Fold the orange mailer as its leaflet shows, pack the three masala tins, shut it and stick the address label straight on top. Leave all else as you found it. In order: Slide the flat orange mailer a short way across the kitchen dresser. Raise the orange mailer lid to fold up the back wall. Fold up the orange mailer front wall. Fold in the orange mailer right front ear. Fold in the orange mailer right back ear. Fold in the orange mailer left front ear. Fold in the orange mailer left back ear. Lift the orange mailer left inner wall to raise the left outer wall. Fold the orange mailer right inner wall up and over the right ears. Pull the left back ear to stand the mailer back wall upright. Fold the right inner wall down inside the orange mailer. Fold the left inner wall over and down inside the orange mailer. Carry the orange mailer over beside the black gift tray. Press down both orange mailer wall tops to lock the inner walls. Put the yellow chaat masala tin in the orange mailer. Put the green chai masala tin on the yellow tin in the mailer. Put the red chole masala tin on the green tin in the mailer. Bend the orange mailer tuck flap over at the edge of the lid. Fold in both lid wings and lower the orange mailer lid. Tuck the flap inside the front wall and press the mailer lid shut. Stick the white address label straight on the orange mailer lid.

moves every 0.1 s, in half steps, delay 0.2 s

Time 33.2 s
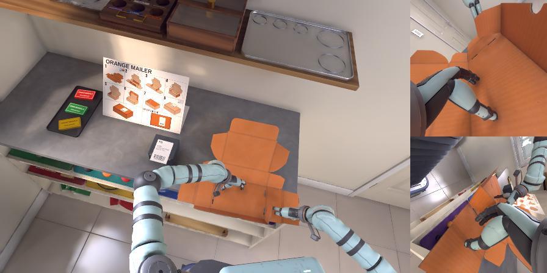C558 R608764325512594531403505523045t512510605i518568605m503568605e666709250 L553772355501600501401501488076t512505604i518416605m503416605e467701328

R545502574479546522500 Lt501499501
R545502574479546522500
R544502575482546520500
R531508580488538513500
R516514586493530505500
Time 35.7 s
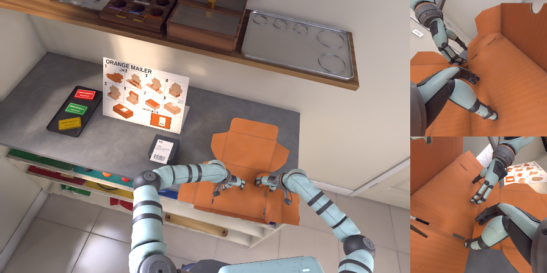C558 R590763354512599503412509547045t512510605i518568605m504568605e646710282 L553772356501600501401502489076t513505605i518416605m504416605e467701328

R583506492498516505500
R578514505499524507500
R547510505500518504500
Lt500500499
R500500500
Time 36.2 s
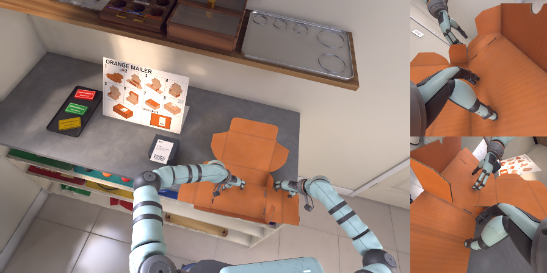C558 R610762349507600500417506556045t512510605i518568605m504569605e656708271 L553772355502600501401502488076t513505605i518416605m503416605e467701328

hold
hold
R504456494t500495500i500505500m500504500 L498466496498502505500m501502501e503470507
R502418488499496503500t500490500i500510500m500510500 L497420497498504505500t500500501
R475416486500488504500t500486500i500514500m500514500 L481398495502506504500m500500499
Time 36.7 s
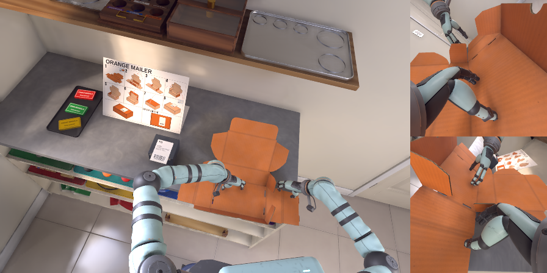C558 R612762349507600500419505559045t512510605i518568605m504569605e657709270 L553772355502600501401502488076t513505604i518416605m503416606e467702328

R442430489500482506500 L456408488503508503500t500494501i500504501
R417446497499478507500 L426436483505510502500t500488500i500510500m499505499
R406464504499480507500 L401464480507512501500i500513500m500511500
R404486509500486504500 L390476480507512501500t500491500i500511500m500512500
R405506515 L390482478507512501500t500497500i500505500m500505500
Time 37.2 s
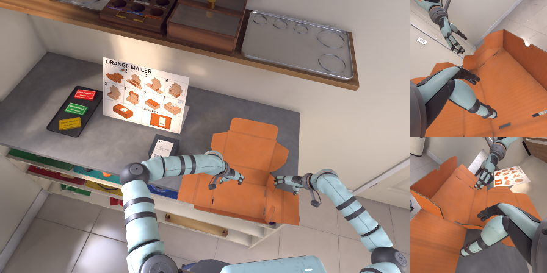C558 R602744347502600500412502548075t512496605i518583606m504583605e657700274 L544751354499600504400500494067t513499605i518421606m504419605e456687327

R410524517501498502500 L395498471509512501500t500496500i500503500m500505500
R419538514 L397514464511512500500t500493499i500505499m500502499e426488441
R447560509 L400528461511512500500t500500499i500501500m500502500
R476582503 L405536457513512499500t500496500i500503500m500503500
R491592499 L416544448519510499500t500501500i500498500m500501500
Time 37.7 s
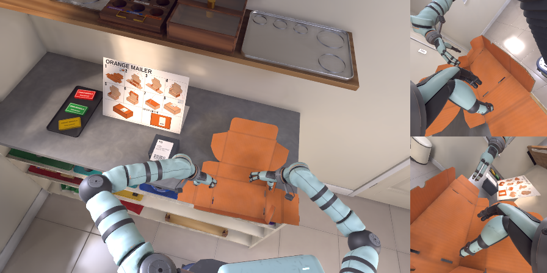C558 R577747351500600500409500542075t512495605i518583606m504583605e644705286 L515749347501599513400500506046t513490605i518432605m504431605e431682312

R498588496 L431552442526506500500
R503562497 L461552440530504499500i500498500
R503536497 L490550439531502496500t500501500e474534457
R502524499 L510546440531502496500
R502514499 L548538453523502497500
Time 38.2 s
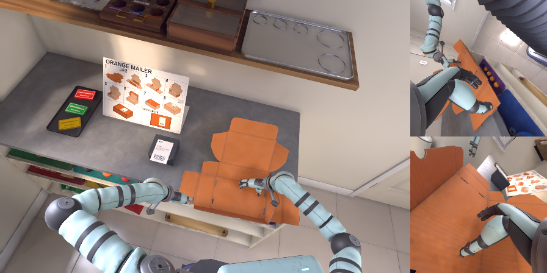C558 R573769352500600500409500542075t512495605i518583606m504583605e637717285 L495762334504594534401499513044t513489604i518432605m504432605e417681294

Rm499501501 L574530470514500498500
L554514489
Rt501500500m500502501 L521502498
Rm499502501 L504498498502500499500
L499498498
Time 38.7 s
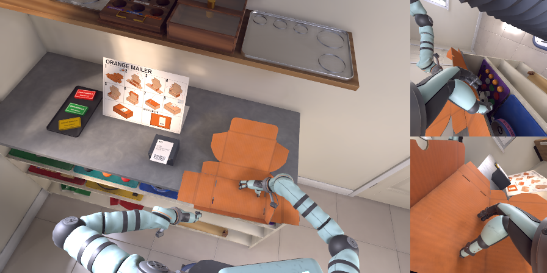C558 R573772352499600501409498542076t512495605i518583606m504583605e636719285 L506771324506587549401499513045t513489604i518432605m504432605e416704288

hold
Rm499503502
hold
Rt501501499 L501498502
Rm498504501 L502498504
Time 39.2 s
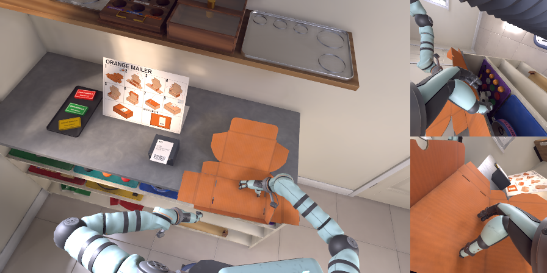C558 R573772352499600501409498542076t512494605i518583606m504582605e636719285 L506771324507586550401500513045t513489604i518432605m504432605e416704288

hold
L500498500
Rt501502501
hold
Rm498504501 L499490520495500504500
L500478552488498507500
R502510499 L510468573482496509500
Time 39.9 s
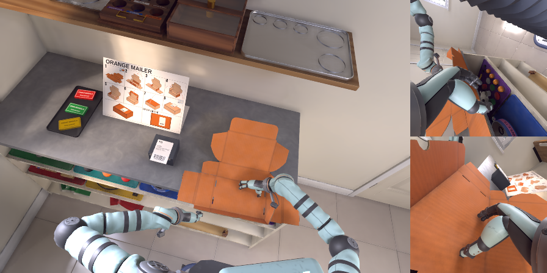C558 R573772352498600502409498542076t512495604i518583606m504583605e636719284 L506771324507586550401500514045t513489604i518432605m504432605e417704288

Rm498505500 L530462574479496511500
L550462559478498509500
Rt501501501 L569470537480498508500
L580482515481498508500m499499500
L582492495483498505500
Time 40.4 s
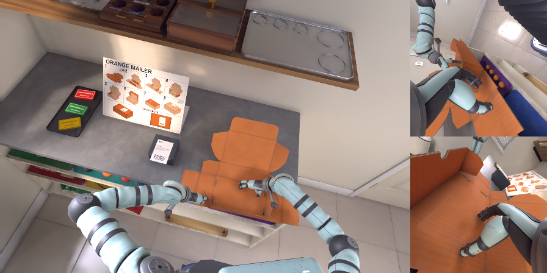C558 R573772352499600501409498542075t513495604i518583606m503583605e636719285 L511764341498594535401493512045t513489604i518432605m504432605e426695306

Rm499505500 L578504475484498502500
Rt501500500 L569516457484500502500
Rm500505501 L532510472
L478490515506500500500
L440482538516500496500
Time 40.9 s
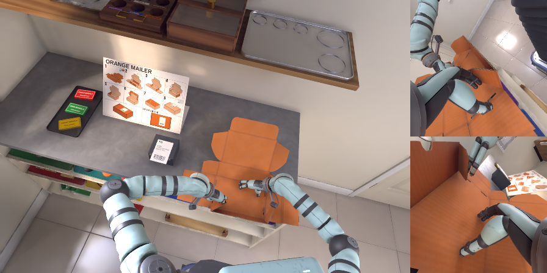C558 R573772352499600501409499542075t513496605i518583606m503584605e636719285 L531763339493598520401491512045t513489604i518432605m503432605e444700319

Rt501499500 L421488530517500495500
Rt501498499m499504500 L414498511517500495500
L412510491517500495500
Rt500498499 L431512505506490493500
L459508547487472490500
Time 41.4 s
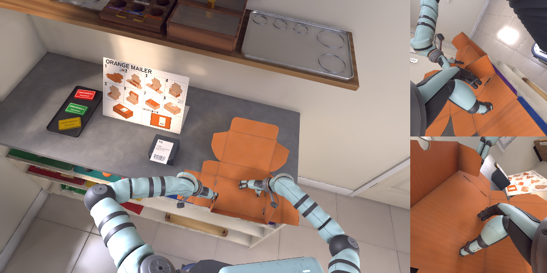C558 R573772352499600501409498542075t513496605i518583606m503584605e637719285 L517762342496595530401492511045t513489604i518432605m503432605e432696311

L478504578475460486500
Rt501499500 L482502589472454485500
Rm500504501 L482500589473454487500
L482500587473454487500
L492506587480458489500
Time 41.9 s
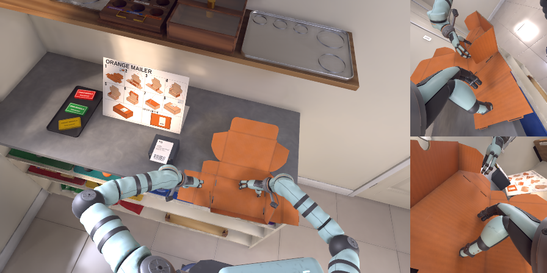C558 R573772352499600501409498542076t513495604i518583606m503584605e636719285 L506765353499598521401501489045t513489604i518432605m503432605e428695307

L508512589489466494500
L523516588495472498500
L532518584500476500500
Rm500505500 L548518558503482501500
L572514518503490501500
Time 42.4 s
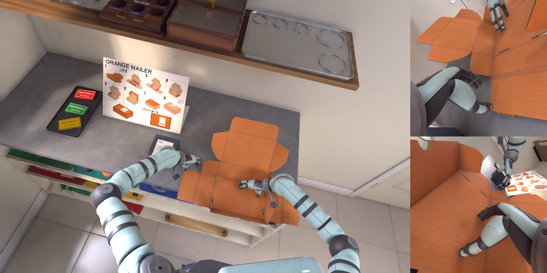C558 R573772352498600502409498542076t513495604i518583606m503583605e637719284 L505768380505600502414505450045t513489604i518432605m503432605e439701316

Rt499500500 L557504481502504504500e528492517
L506494452501518508500
L477484438500528511500
L481476432498532512500
Rm500504501 L501466435498532512500
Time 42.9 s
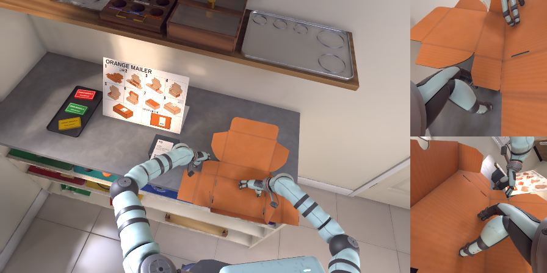C558 R573772352499600501409498542076t514495604i518583606m504584605e636719285 L517771384503600503416504446045t513489604i518432605m503432605e448701321

Rt499500500 L525458440497530510500
L546460449499528509500
L561468458501528508500
L570482471500522506500
L576496486502512504500
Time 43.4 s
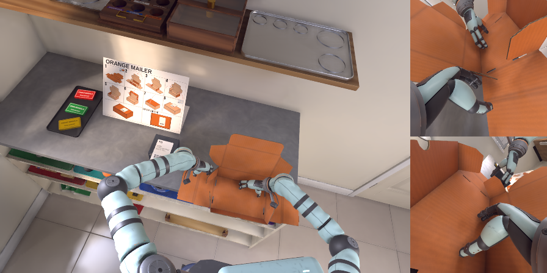C558 R573772352499600501409498542076t513495604i518583606m503584605e637719284 L518762366493600504404494474045t513489604i518432605m503432605e443694319

L575512500503506503500
L571526514504502500500
L535516512m501499500
Rt498500500 L477486492500500500500
L434472486497500499500
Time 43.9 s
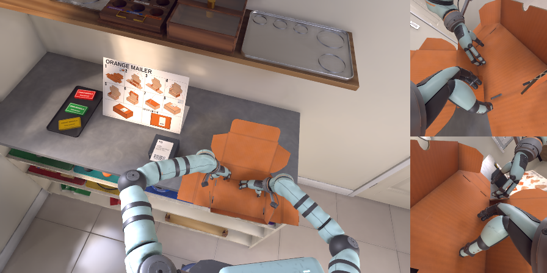C558 R573772352499600501409498542076t513495604i518583606m503584605e637719285 L536762363489599507402490485045t513489604i518432605m503432605e458697326

Rm499504501 L416478495495498498500e436476476
L415496513495490498500
L421512528498478494500
L441514526498476494500
L473506513
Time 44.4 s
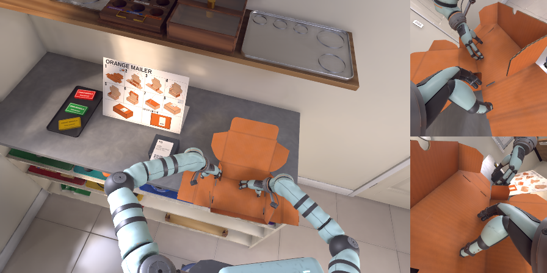C558 R573772352499600501409498542076t512495605i518583606m503584605e637719284 L525759363490599505402491484045t513489604i518432605m504431605e446693321

hold
Rm500504500
hold
L497498499499500498500t500502500i500498500m499499500
Rt499499500 L471488482500510485500t500507500i500493500m499493500
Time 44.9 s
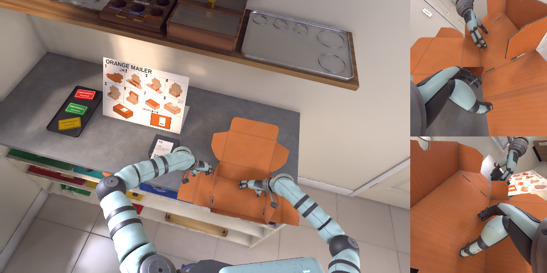C558 R573772352498600502409498542076t512495605i518583606m503584606e637719284 L515762367493600503404494472045t513489604i518432605m504431605e441694319

L436476459502522469500t500512500i500488500m500488500
L416474448503526460500m500490500
L412480447502524456500
L417506454503518460500t500503500
L424536462503508466500e464568422
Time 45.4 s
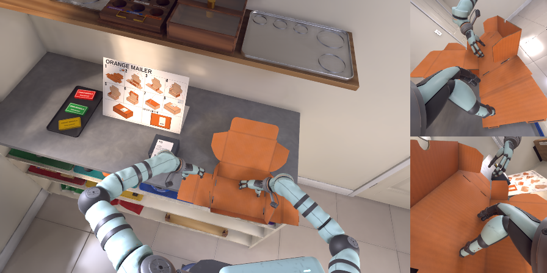C558 R573772352499600501409498542076t512495605i518583606m503584605e637719284 L504758360513599504402513484065t512499604i518421605m503421605e428696307

Rt500500499 L426554466502504469500e481588421
L426560466501502470500e497594424
Rm501504501 L427564465501500471500e513594430
L433570467503500475500e527592444
L458580481501500482500e548588470
